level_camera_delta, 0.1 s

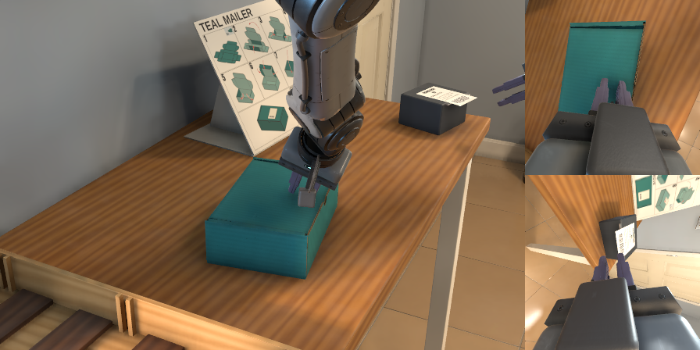R 517 498 1430, -66 54 52, -41 -84 35, 19. L 67 511 1015, -13 80 59, 90 35 -27, 18. Base. Camera 1457, 0 43 90, 100 0 0

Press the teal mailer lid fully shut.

R487510514501507498500 L500501500500500500501 B500500500
